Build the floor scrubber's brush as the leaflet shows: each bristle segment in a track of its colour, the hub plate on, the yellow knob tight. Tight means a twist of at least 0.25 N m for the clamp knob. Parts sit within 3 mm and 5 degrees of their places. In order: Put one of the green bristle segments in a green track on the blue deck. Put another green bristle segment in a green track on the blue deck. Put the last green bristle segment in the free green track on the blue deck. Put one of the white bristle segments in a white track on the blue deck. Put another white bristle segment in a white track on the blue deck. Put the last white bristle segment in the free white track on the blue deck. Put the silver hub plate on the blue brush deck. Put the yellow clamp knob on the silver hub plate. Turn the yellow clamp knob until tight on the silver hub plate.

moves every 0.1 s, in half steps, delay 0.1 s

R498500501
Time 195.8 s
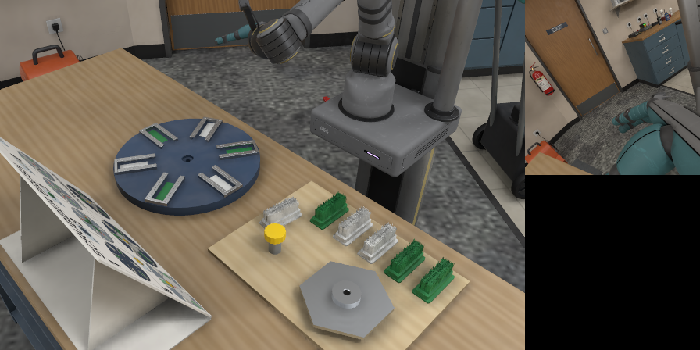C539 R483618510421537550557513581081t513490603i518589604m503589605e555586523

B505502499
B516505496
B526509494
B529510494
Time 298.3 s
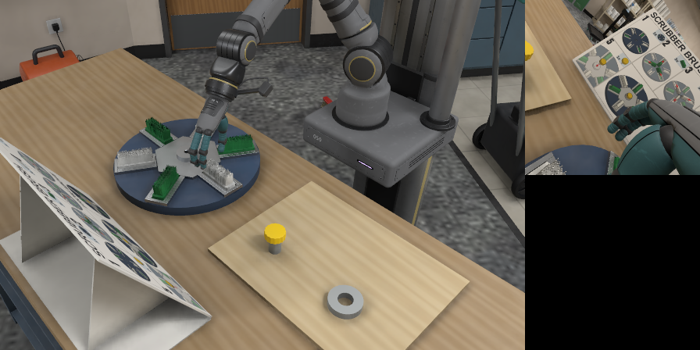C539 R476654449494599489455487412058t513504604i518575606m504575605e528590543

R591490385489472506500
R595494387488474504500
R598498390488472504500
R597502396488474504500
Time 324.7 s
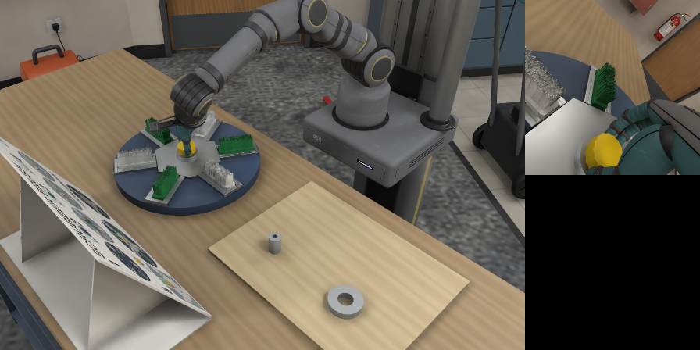C539 R455670480500600499481500598032t513518604i518562605m504562604e518607509

hold
Rt503526491i498483495m500493498
Rt504529490i498481495m500492498
Rt502518496i499488498m500495499
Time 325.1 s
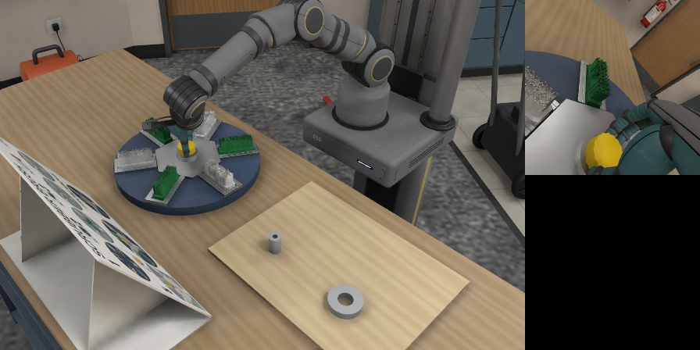C539 R456670480499600500486500599032t513518604i518563605m504563604e518607508

Rt500503500i501498500m500499500
Rt500499500i501501500m500501500
Rt500499500i500502500m500502500
Rt500499500i500502500m500503500
Rt500499500i500503500m501503500
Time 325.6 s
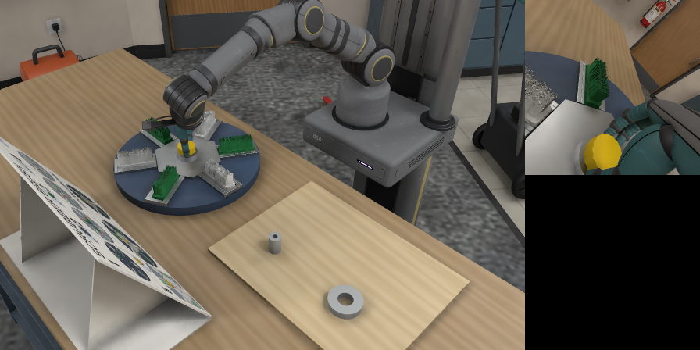C539 R456669481500600500486500599037t513515604i519564605m503564605e518607508

Rt500492500i500507500m500507500
Rt499491500i499505500
Rt500495500m500503500
Rt500499500
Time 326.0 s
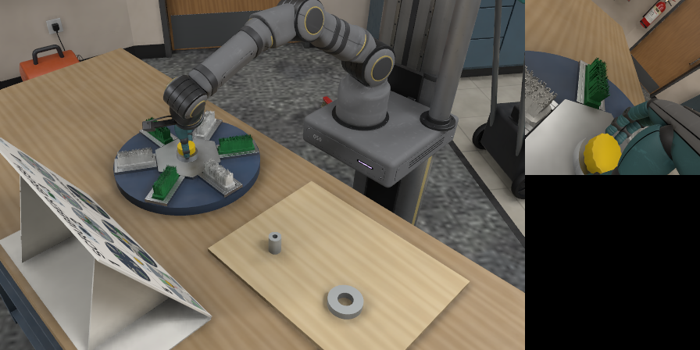C539 R456669481500600500486500599050t513508604i518570605m503570605e518608508

R500500500500484500500
R498500501500446500500m500500501
R498500501499404498500e543430551
R501498502499376498500
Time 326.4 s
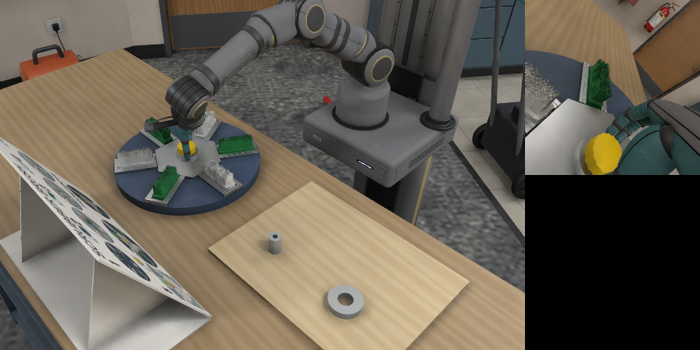C539 R456670481500600500478500597050t513508604i518570605m504570605e519606509

R503498500500364500500
R504498499500360500500
R503498500500360500500
R503500500500360500500
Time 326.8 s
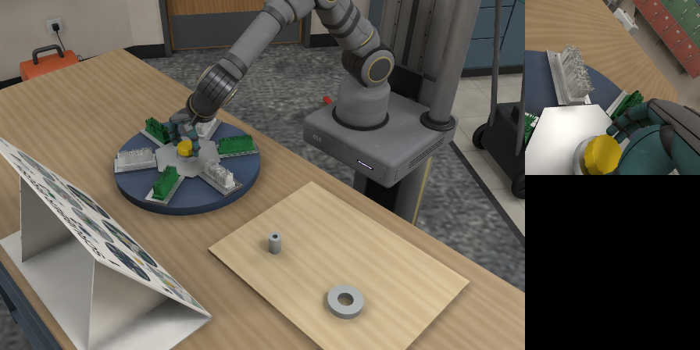C539 R455670481500600500415500553050t513508604i518570605m504571606e530591523

R503500500499360498500e538466571
R503500500499364498500
R498500501497368500500
R496498501498370501500e450530620
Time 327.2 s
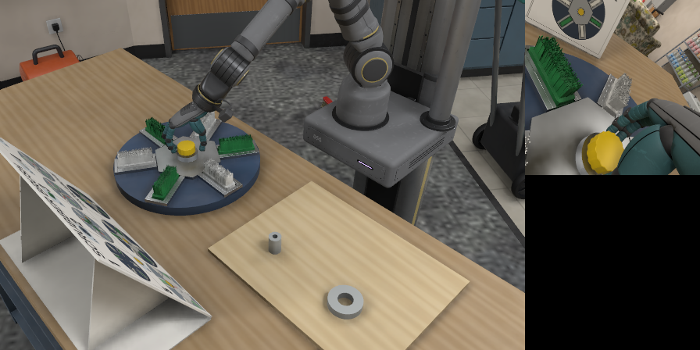C539 R456670481502600501401502489050t513508604i518570605m504571606e535587531

R493496500496368501500
R493490500494366502500
R491484502491362502500
R492484503492360499500
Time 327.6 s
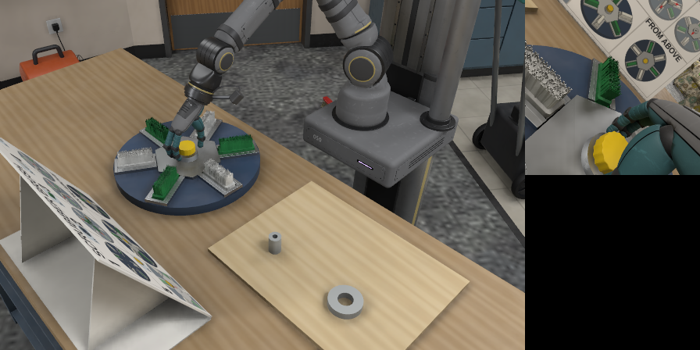C539 R457671480501600504440503420051t513508604i518571605m504571606e520599555

R492490503493360498500
R495496504495358496500
R497500502496358495500
R500502503499358496500
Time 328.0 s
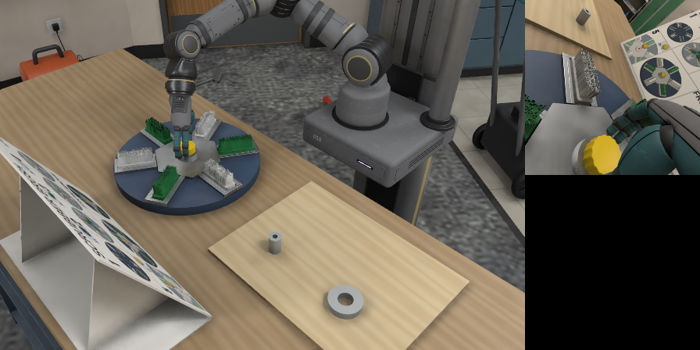C539 R455669481498600501512502401050t513508604i518571605m504571606e506620557

R503504500499366496500
R504504499499400496500
hold
hold
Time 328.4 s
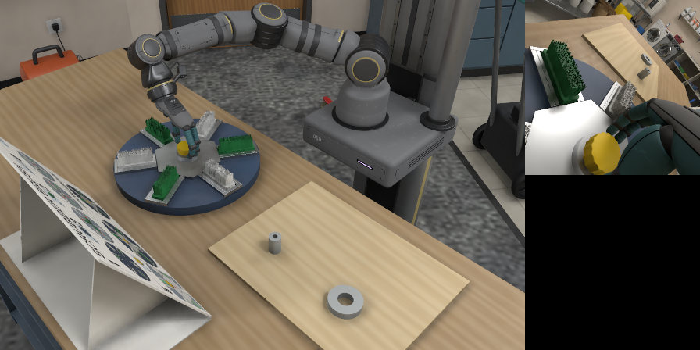C539 R455669481499600500567501426050t513508604i518571605m504571606e500628542

hold
hold
hold
Rt500503500i500497500m500497500
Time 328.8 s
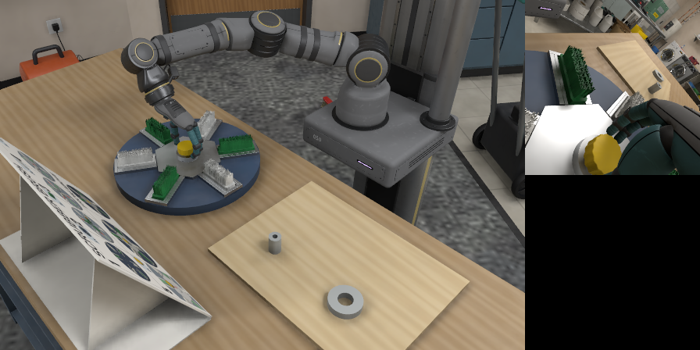C539 R456669481500600500575500434050t513508604i518571605m504571606e499629538

Rt500509500i500492500m500491500
Rt500505500i500494500m500494500
Rt500511499i500493499m500497499
Rt502524494i500486497m500493497
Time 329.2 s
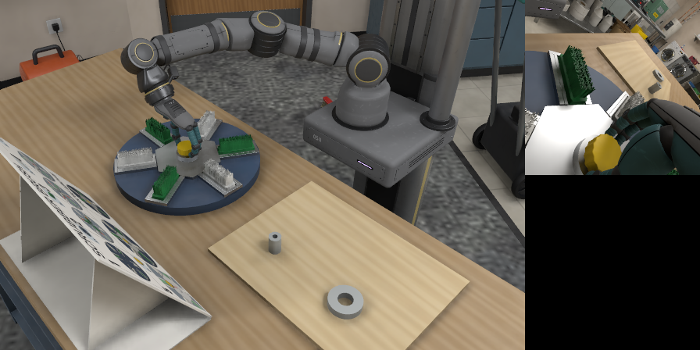C539 R456669481500600500575500434037t513514604i518563605m504564605e499629538

Rt503536487i499478493m500489496
Rt504537486i499477493m500489497
Rt504537485i499474492m500487497
R502500499500506500500t504537484
R500500500500542500500
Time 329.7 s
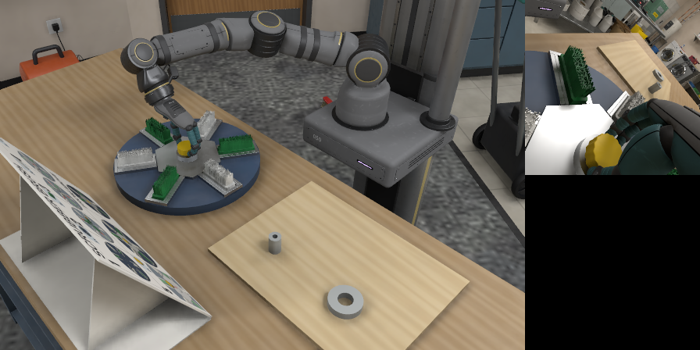C539 R456669481500600500574500433032t513517604i517561605m503561605e499629538

R500500500500584500500t503534487i499478493m501490497e520472604
R500500500500618500500t502530490i499481495m501491498
R500500500500634500500t501525493i500484496m501493498
R500500500498640501500t501520494i500487497m501494498
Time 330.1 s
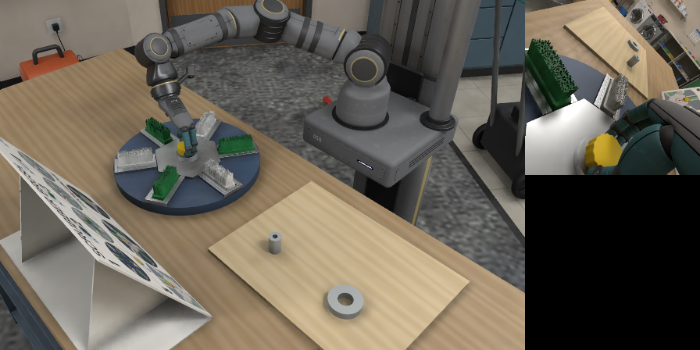C539 R456669481500600501532501405032t513517604i518562605m503561605e504623555

R502500499498642501500t500517496i500489498m500496499
R502500499498642501500t500514497i499491498
R502502499498640501500t501520495i499488497m500495498
R501504502498640501500t503524493i499485496m500493498
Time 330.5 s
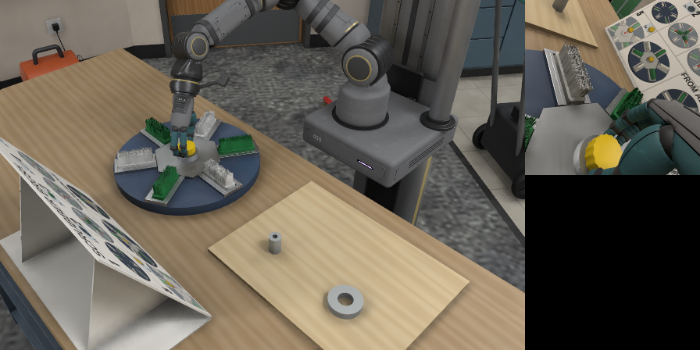C539 R456669481500600502465502406033t511516604i518562605m503562605e514608560

R500504503498640501500t505528491i499483495m501492497
R500500503498640501500t507532489i499480494m501490497e596420348
R498498504497638502500t508535486i498477492m501487496
R497496502498640504500t506536485i498475492
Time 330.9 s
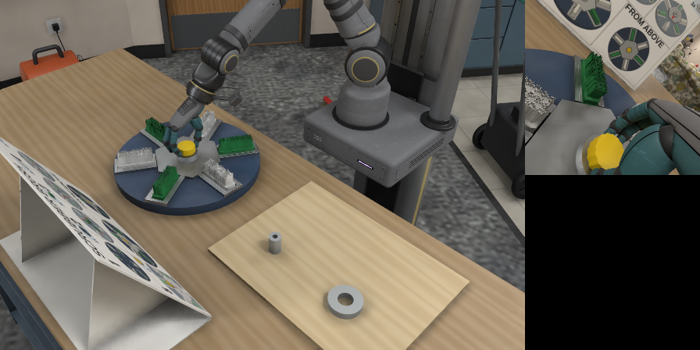C539 R456670481502600501407502464032t511518604i519562605m504563604e533587536

R498498501501640504500t505535486i498476492
R498498501504642505500t504534487
R498498501505642504500t504532488i499477493m500488497
R500498503504644502500t504530489i499480494m500489497
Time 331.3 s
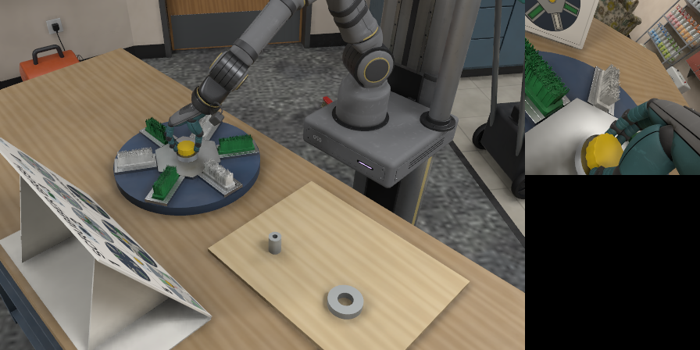C539 R456670480501600499404502528032t511518604i518562605m504562605e533588526

R500498503504642502500t503527492i499482496m500491498e432572426
R500498503504642502500t502524493i499484496m500492498
R501498502503636500500t502522494i499486497m501493498
R504500502503602500500t502520495i499488497m501494498
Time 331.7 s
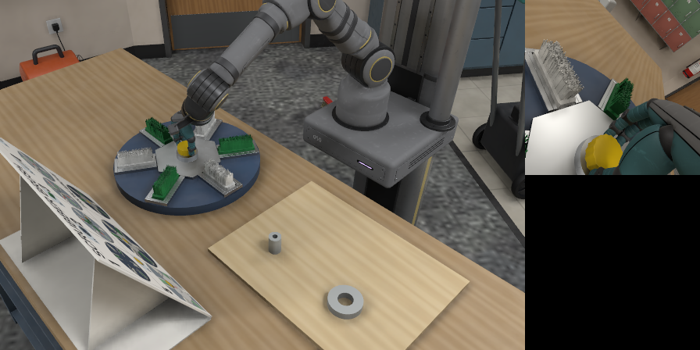C539 R455670481500600499452501588032t510517604i518561605m503562605e524598515

R504500502503560500500t502519495i499489497
Rt503522494i499487497
R503498500500508500500t503525493i499485496m500492498
Rt503529491i498483495m500491497
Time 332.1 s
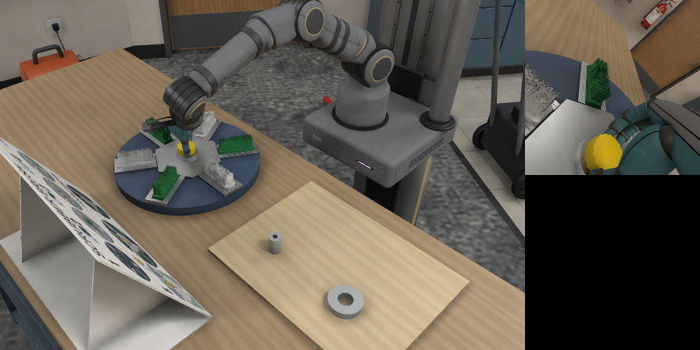C539 R455670481500600501485499599033t511517604i519562605m504562605e518608508

Rt503529490i498482495
R501498502500500500500
hold
Rt503529491
hold
Rt502526492i499484496m500492498
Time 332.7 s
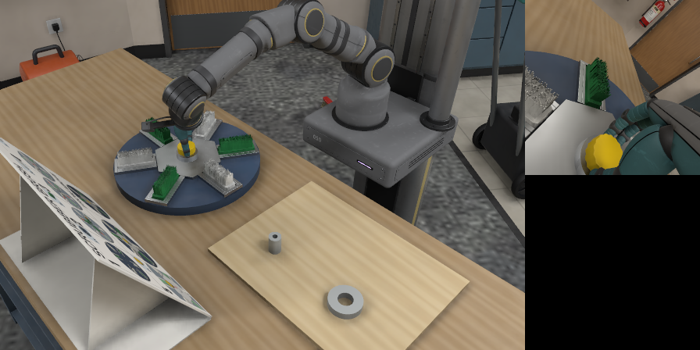C539 R455670481500600500487500599034t510516604i519562605m503562605e518608508

Rt501512498i499493499m500496499
Rt500499500i500501500m500501500
hold
R503500500t500499500i500502500m500502500
Rt500499500i500502500m500502500
R500500500499498498500t500497500i500504500m500504500
Rt501491500i499508500m500507500
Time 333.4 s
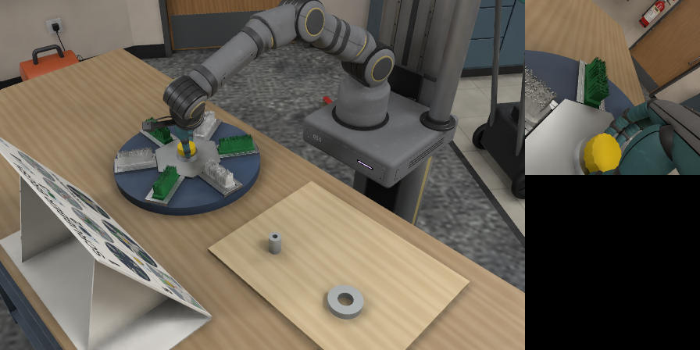C539 R456670481500600500486500599038t511514604i519565605m503564605e518608508

Rt501493500i499506500
Rt502497500i499503500
R500500500500498500500
R500500500500470500500
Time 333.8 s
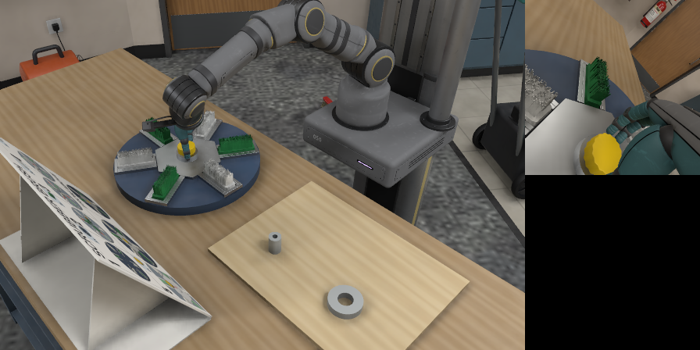C539 R456670481500600500486500599051t512507604i518571605m503571605e518608508

R500500500500428500500
R500498503500390500500
R501498502500370500500
R501498502500362500500
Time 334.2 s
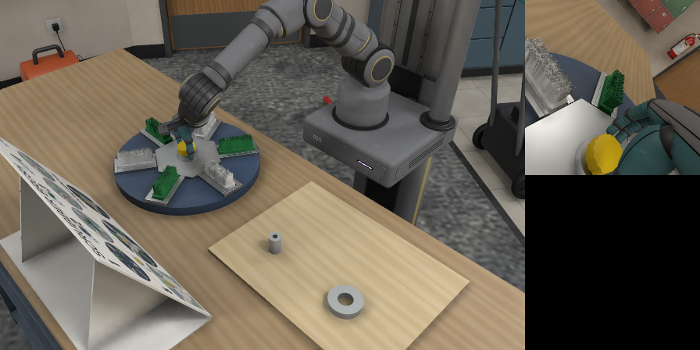C539 R455670481500600500442500582051t513508604i518571605m503571605e524598514

R503498500500360500500
R503498500500358500500e557444577
R503498500500358500500
R503500500499362498500
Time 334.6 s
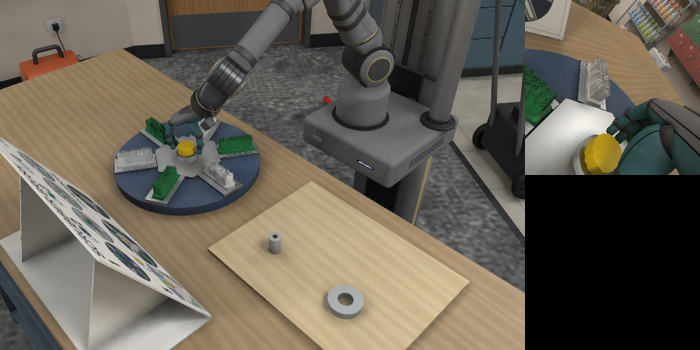C539 R456670481501600501404501528051t513508604i518571605m503571605e532589523

R500500500499366498500
R498500501497368500500
R496498501496368501500e435542631
R493494500494368502500
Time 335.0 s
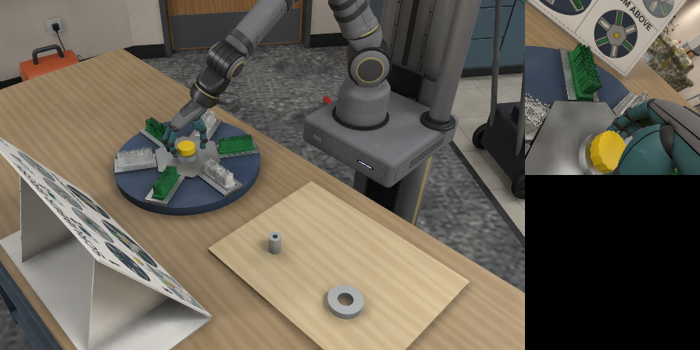C539 R457671481502600503415503448051t513508604i518571605m503571605e531588539

R493488500493364500500i500499500
R491482502491362502500
R492486503492360499500
R492492503493360498500
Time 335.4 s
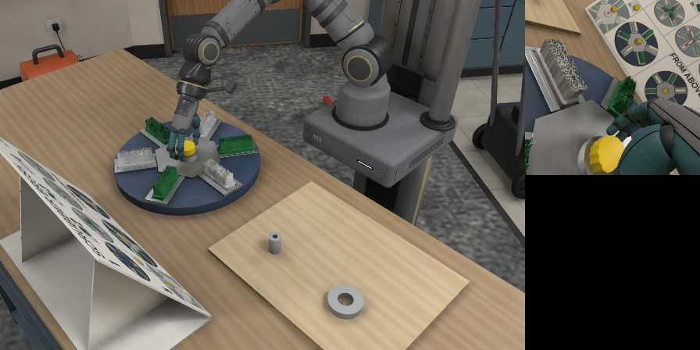C539 R456670480499600502472502404050t513508604i518571605m503571605e515606559

R495498504495358496500
R497502502498358497500
R500502503499358496500
R501504502499378496500
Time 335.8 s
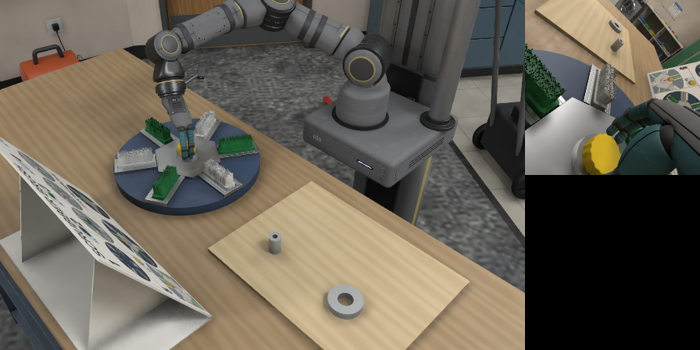C539 R455669481498600500547501412050t513508604i518570605m503571605e503623550

R504502502501418494500
R506502501
hold
hold
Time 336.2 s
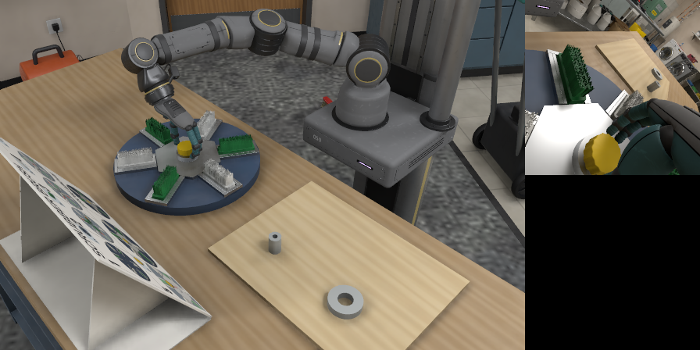C539 R456669481500600500574500433050t513508604i518570605m503571605e500628538

hold
R500500500500500500500
Rt500505500i500495500m500495500
Rt500511500i500489500m500489500
Rt500505500i500495500m500494500
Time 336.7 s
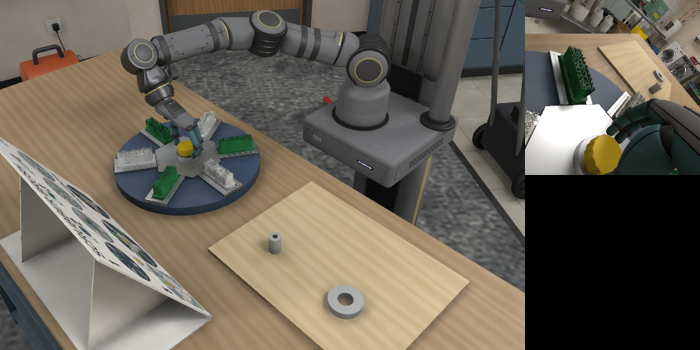C539 R456670481500600500575500434045t513510605i518568605m503568605e500628537

Rt500510498i500494499
Rt502522494i500488497m500496498
Rt503535488i499479494m500491497
Rt504536486i499477493m501490497
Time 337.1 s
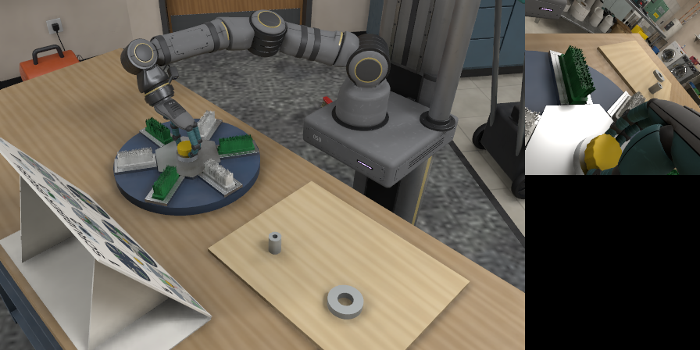C539 R456670481500600500575500434034t513516604i518562605m503563605e500628537

Rt504538484i499474491m501488496
R502500499500518500500i499473491m501487497
R502500499500558500500i499474492m500488497e510484577
R500500500500598500500t503535486i500476492m500489497
R499500498500626500500t503532489i500479494m501491498
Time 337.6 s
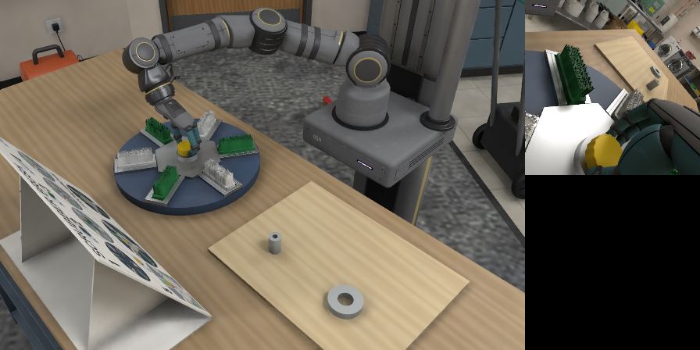C539 R456670481500600501569500427032t513517604i517562605m503561605e500627541

R500500500498638501500t502526492i499483495m501493498
R502500499498642501500t502521495i498486497m500494499
R502500499498642501500t501518496i499489498m500496499
R502502499497640500500t501516497i499491498m500497499
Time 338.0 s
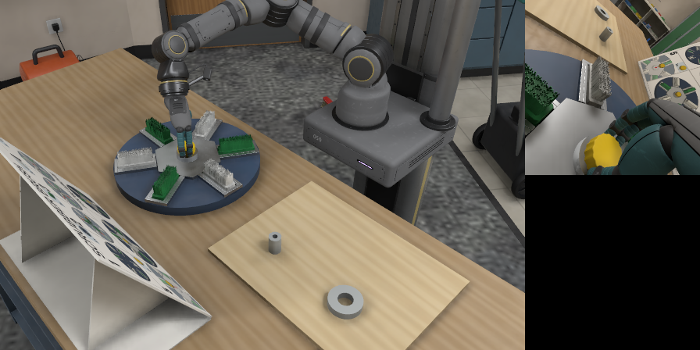C539 R456670481500600501506502400033t513516604i518562605m503561605e508616559

R500504500497640500500i499490498
R501506502498638501500t504521495i499488497m500495499
R500504503501636502500t505528492i499483496m500492498
R500500503500634503500t507532489i499480494m501490497e588436357
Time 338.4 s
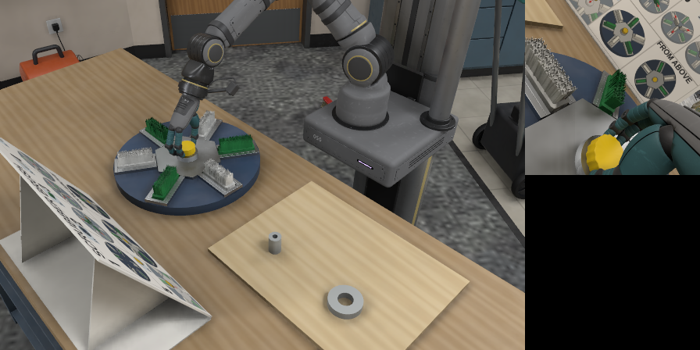C539 R456670480501600501435502424033t510516604i518561605m503562605e524594550

R498498504500632503500t506534487i499478493m501489497
R498498504498634504500
R497498502501638504500t506532488
R497498502504642505500t505530489
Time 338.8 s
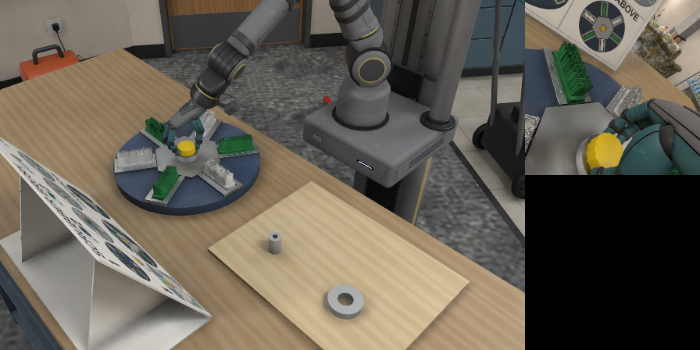C539 R456670481502600499400502494032t511519604i520562605m504563605e535587528

R498498501504644505500t504528490i497479494m500489497
R498498501504644502500t504526492i497482495m500490498
R500498503504642502500t503524493i497484496m500492498
R501498502503642500500t503522493i497485496m500493498e429588428
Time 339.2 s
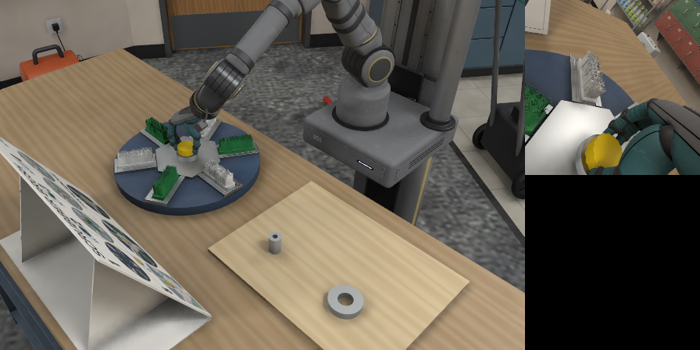C539 R456670480501600499425501566032t511517604i519562605m504562605e527595516

R501498502503632500500t503521494i498487496m500494498
R503498500503594500500t502520495i499488497
R503498500503552500500t503523494i499486497
Rt503526492i499484496m501493498
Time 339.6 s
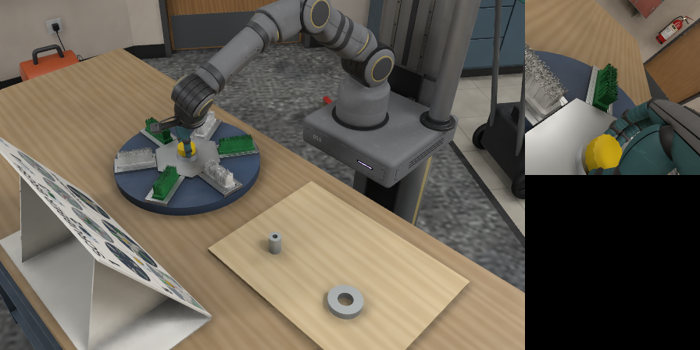C539 R455670481500600500480500598033t511517604i519562605m503562605e519607508

Rt503527492m501492498
Ri498483495
hold
Rt502519495i498488497m500494498
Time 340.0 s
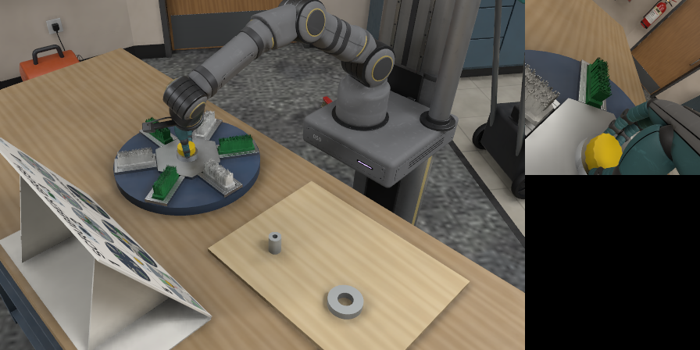C539 R455670481500600500485500599032t511517604i519562605m504562605e518607507

Rt500506499i500496499m500498499
Rt500499500i501501500m500501500
Rt500499500m500501500
Rt500499500i500502500m500502500
Rt500498500i500502500m500503500
